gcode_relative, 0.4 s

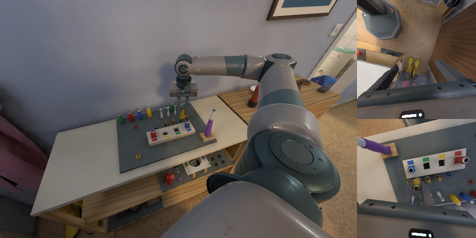R 494 -459 112, 1 -1 -100, 68 73 0, 24. L 471 479 257, 0 0 -100, 0 100 0, 128. Base. Head -44 44. Camera 113 -57 598, 51 -50 -70, -70 -72 0

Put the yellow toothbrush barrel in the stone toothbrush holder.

T1 G91 G1 X2.9 Y81.1 Z-10.0 A-0.2 B0.2 C-8.7 S0.0
T2 G91 G1 X0.4 Y0.4 Z-0.3
